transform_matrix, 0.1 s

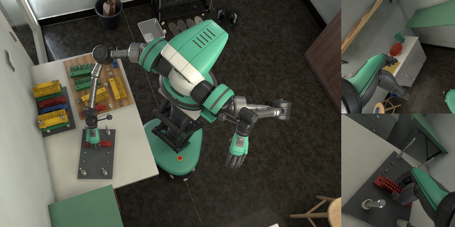R 498 -221 48, 0 1 -100, 70 71 1, 23, tips 16 27 124, 21 65 125, 4 65 125, -12 64 121, -28 62 110. L 198 401 482, 1 0 -100, -87 -50 -1, 96, tips 15 12 123, 21 -106 124, 4 -106 125, -13 -107 122, -28 -104 102. Base. Camera 727 388 1766, -35 -22 -91, -65 75 7
right matrix: -0.710 0.704 -0.003 0.498 0.704 0.710 0.013 -0.221 0.011 0.007 -1.000 0.048; gripper: 0.023; thumb: 0.016 0.027 0.124; index: 0.021 0.065 0.125; middle: 0.004 0.065 0.125; ring: -0.012 0.064 0.121; little: -0.028 0.062 0.110
left matrix: 0.495 -0.869 0.009 0.198 -0.869 -0.495 -0.002 0.401 0.006 -0.006 -1.000 0.482; gripper: 0.096; thumb: 0.015 0.012 0.123; index: 0.021 -0.106 0.124; middle: 0.004 -0.106 0.125; ring: -0.013 -0.107 0.122; little: -0.028 -0.104 0.102
base: 0.000 0.000 0.000

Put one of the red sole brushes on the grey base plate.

right matrix: -0.710 0.704 -0.003 0.497 0.704 0.710 0.012 -0.221 0.011 0.007 -1.000 0.047; gripper: 0.009; thumb: 0.016 0.029 0.124; index: 0.021 0.064 0.125; middle: 0.004 0.064 0.125; little: -0.027 0.062 0.110
